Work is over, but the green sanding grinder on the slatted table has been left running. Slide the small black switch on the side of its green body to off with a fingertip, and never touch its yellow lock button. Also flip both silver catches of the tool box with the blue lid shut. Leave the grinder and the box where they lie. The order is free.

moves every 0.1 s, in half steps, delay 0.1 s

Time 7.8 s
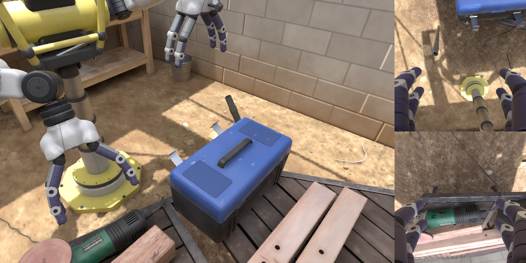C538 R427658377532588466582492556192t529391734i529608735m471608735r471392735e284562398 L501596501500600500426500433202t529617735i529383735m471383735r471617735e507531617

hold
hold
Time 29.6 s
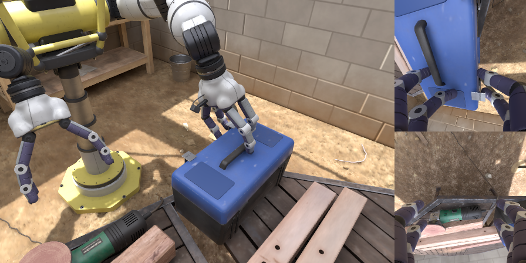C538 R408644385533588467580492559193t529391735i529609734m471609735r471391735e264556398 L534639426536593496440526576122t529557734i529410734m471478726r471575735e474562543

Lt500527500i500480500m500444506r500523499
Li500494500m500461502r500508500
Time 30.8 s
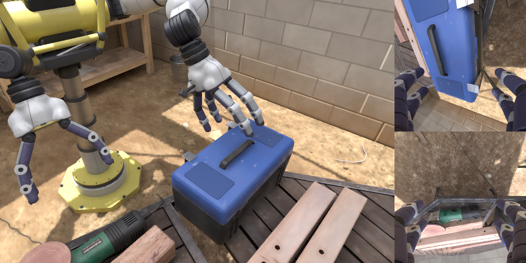C538 R408644385533588467580492559193t529391735i529609734m471609735r471391735e264556398 L526626433544586477447547571202t530613734i529385734m471388735r471613735e493541572

L467434538497506516500
L476450528499504514500t500500501
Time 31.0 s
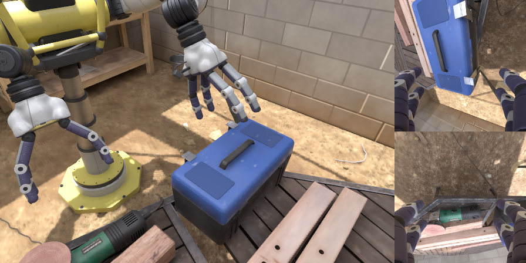C538 R408644385533588467580492559193t529391735i529609734m471609735r471391735e264556398 L522617438539588473447546571202t530618734i529383734m471383735r471617734e496537579

L485470515501502510500
hold
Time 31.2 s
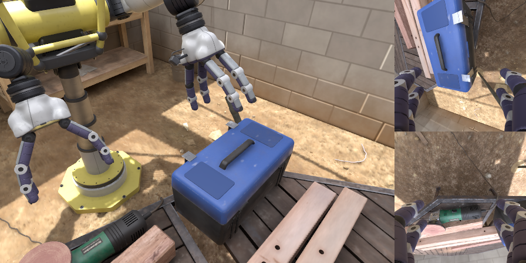C538 R408644385533588467580492559193t529391735i529609734m471609735r471391735e264555398 L519612440536589471446545571202t530618734i529383734m471383735r471617735e497536582

hold
L502500498
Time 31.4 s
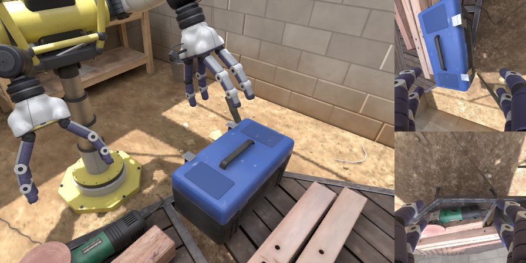C538 R408644385533588467580492559193t529391735i529609734m471609735r471391735e264555398 L519612440535589472446544572202t530618735i529383734m471383735r471617735e497536582

L500498500
hold
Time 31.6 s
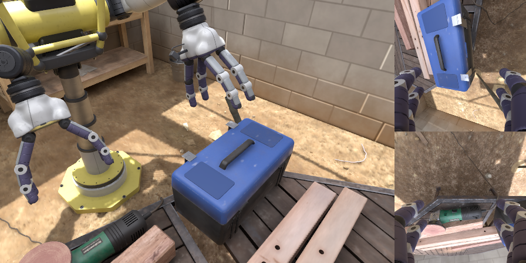C538 R408644385533588467580492559193t529391735i529609734m471609735r471391735e264555398 L519612440534590472445543572202t530617735i529383734m471383735r471617735e496536582

hold
hold
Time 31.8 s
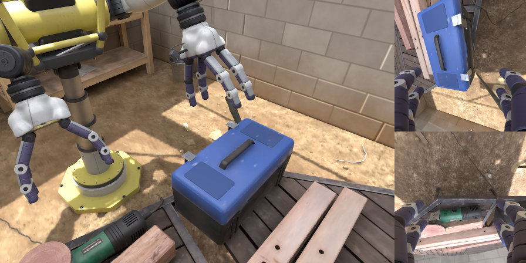C538 R408644385533588467580492559193t529391735i529609734m471609735r471391735e264555398 L519612440534590472445543572202t530617735i529383734m471383735r471617735e496536582

hold
hold
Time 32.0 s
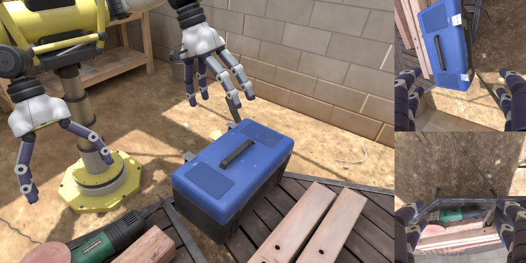C538 R408644385533588467580492559193t529391735i529609734m471609735r471391735e264555398 L519612440534590472445543572202t530617735i529383734m471383735r471617735e496536582

hold
hold
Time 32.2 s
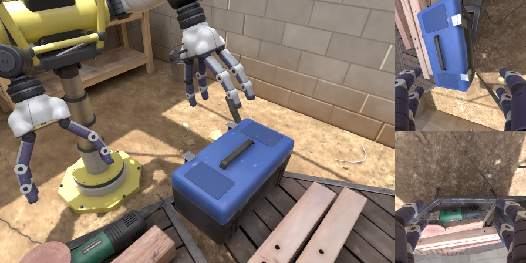C538 R408644385533588467580492559193t529391735i529609734m471609735r471391735e264555398 L519612440534590472445543572202t530617735i529383734m471383735r471617735e496536582

hold
hold
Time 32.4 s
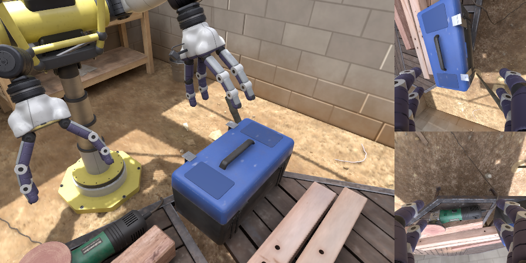C538 R408644385533588467580492559193t529391735i529609734m471609735r471391735e264555398 L519612440534590472445543572202t530617735i529383734m471383735r471617735e496536582

done
